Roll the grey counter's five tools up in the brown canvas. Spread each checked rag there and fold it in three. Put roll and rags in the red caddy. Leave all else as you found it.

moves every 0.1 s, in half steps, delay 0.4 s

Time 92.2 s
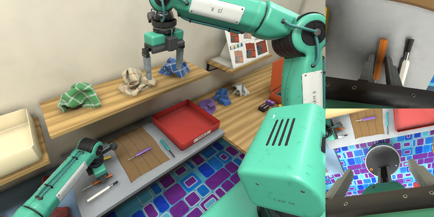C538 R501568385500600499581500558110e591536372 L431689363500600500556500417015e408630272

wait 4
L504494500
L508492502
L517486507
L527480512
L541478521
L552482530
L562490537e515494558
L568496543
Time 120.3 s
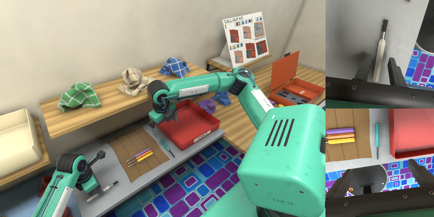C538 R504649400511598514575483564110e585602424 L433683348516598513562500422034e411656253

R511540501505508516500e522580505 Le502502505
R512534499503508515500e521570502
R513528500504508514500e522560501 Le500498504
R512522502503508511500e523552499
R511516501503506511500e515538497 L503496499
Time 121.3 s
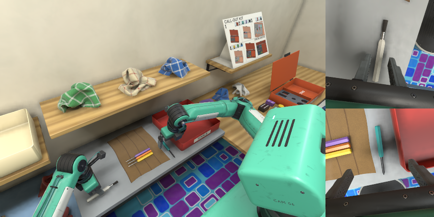C538 R509670401488597522585499553110e597639427 L433683348516598513562500422034e411656253

hold
hold
R503498499
R505496498
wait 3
R501502503500500500460e502494501
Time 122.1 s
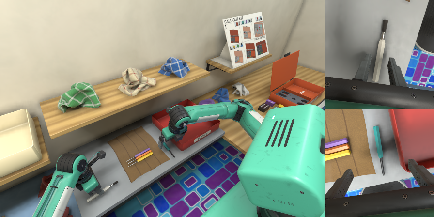C538 R509671401487597522585500552110e597641427 L433683348516598513562500422034e411656253

R500504504500500500460e505488503 L503500499
R496512512500500500460e505484503 L503502499
R491520518500500500460e504492502 L501504498
R487528525499500502470 L500508500
R485534528 L502510501
R488536527 L503514499
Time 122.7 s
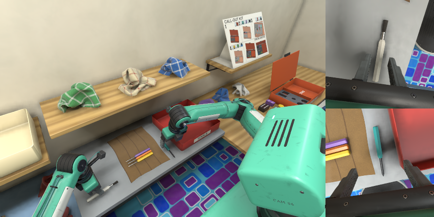C538 R509671401487597522585500552080e598639427 L433683348516598513562500422034e411656253

R488534523502500501500 L501516498500498500500
R490534519 L501514498
R493534514 L503510499
R497530510 L503506499
R497522505 L503504499
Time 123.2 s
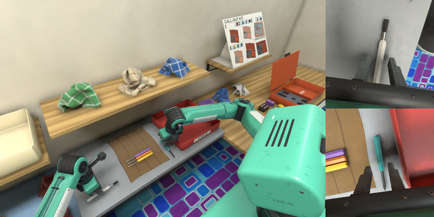C538 R505680408487597521585500552032e599641427 L433686348516598513562500422034e411657252

R498512504
R502506501 L501500498
R502502501
L503500499
hold
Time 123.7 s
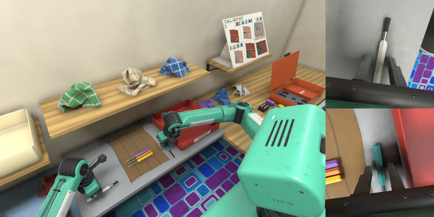C538 R503689412486597522585500552032e599645427 L433689348516598513563500422034e412658251

L503498499
R503498499500500500475 L503496499500500500473
hold
hold
hold
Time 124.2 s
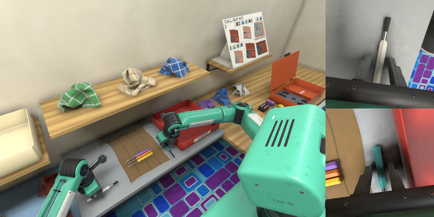C538 R503690412486597522585500552032e599645426 L433689348516598513563500422034e412658251

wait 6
R501496498500502500500
R502492496500504500500
R500484496500508500500
R498476495500514500500
R495474493500520500500
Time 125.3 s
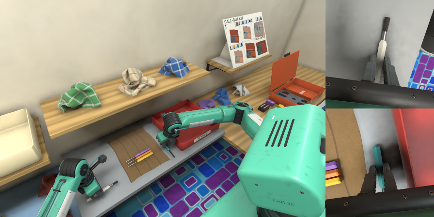C538 R503690412487597522586500551015e599645426 L433689348516598513563500422015e412658251

R493476492500526500500
R489482492500530500500
R483490489500532500500
R481496488500534500500e460490495
R481496488500534500500e463476496
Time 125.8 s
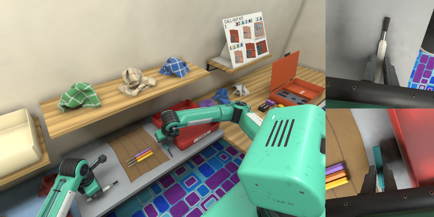C538 R502685411490597524592500540015e596643426 L433689348516598513563500422015e412658251

R481496488502534501500e465468497
R481498488502536501500e463464496
R481496488499536502500e464466495
R481496488499536502500e465470493
R481496488500536500500e458478489
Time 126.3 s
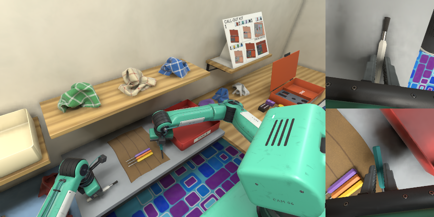C538 R496683408499597526600500505015e583638425 L433689348516598513563500422015e412658251

R480496487500534500500e461480488
R481496488499534502500e465480488
R481496488499536502500e468484488
R482498486500536500500e462482487 L503500499
R480498487500536500500e463476485 Le498504504
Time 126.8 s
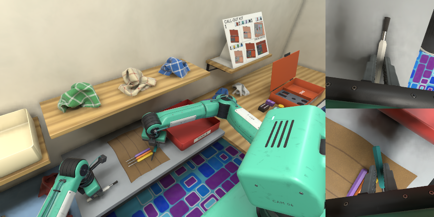C538 R491683405507596525597500474015e575631423 L433689348516598513563500422015e412659251

R477500488500534500500e463486485
R474496489499534502500
R473502488499534502500e461494479 Le501502503
R470502489500532500500e458482478 Le501504503
R472500490502530501500e464488479
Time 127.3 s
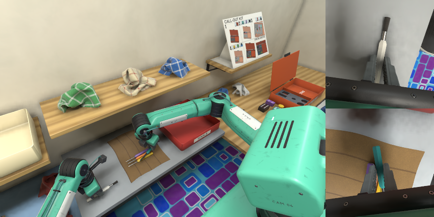C538 R483682402516597521580500440015e563625419 L432689348516598513563500422015e412658251

R475500491502524501500
R485500494499516502500
R495500497499508502500
R501498498
hold
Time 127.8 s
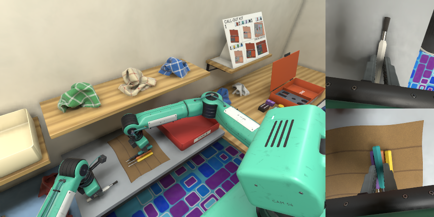C538 R476683399521597516560500420015e555622414 L433689348516598513563500422015e412658251

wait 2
R502500501
R502504501501498498500
R503506499
R503504499
R502504501
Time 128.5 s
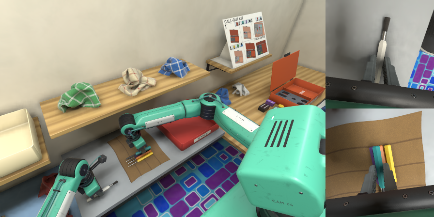C538 R474684398521597514556500417015e553623413 L433689348516598513563500422015e412658251

R502504501
hold
R501500498
R501500498
R502500501
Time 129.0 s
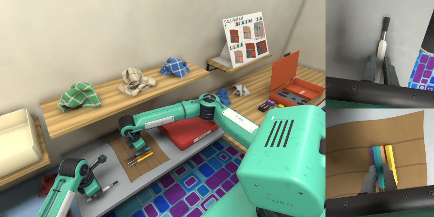C538 R474685399522596515557500418015e552624412 L433689348516598513563500422015e412658251

hold
hold
hold
R503498499500500500510
R503498499500500500507
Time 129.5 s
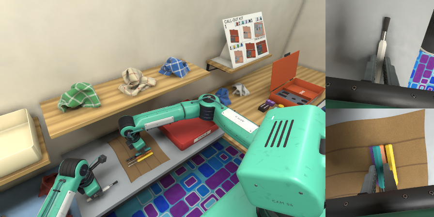C538 R474686399522596515557500418015e552624412 L433689348516598513563500422015e412658251

hold
hold
hold
hold
hold
hold
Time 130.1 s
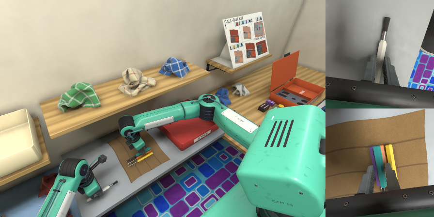C538 R474686399522596515557500418022e552624412 L433689348516598513563500422015e412658251

R504498500 L503498499
R506496501 L504496500
R511494506 L504490500
R518492509 L504484502
R525490513499496502500 L505480503
R530490516499492502508 L509478505502500501500
R538490518500484500500 L511480508504502505500
R544490519500478500500 L512486511508502506500
R547492518500472500500 L517490516511502508500
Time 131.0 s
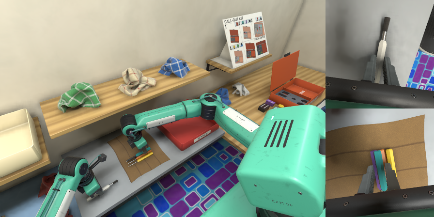C538 R476685400522596515557500418022e554623413 L433687348516598513563500422015e411658252

R547494518500470500500 L518492521515502510500
R544492514502468501500 L521494525519502512500
R539492507502466501500 L523494526519502512500
R533494502503466499500 L523494526517502511500
R529496497503466499500 L525494529517502511500
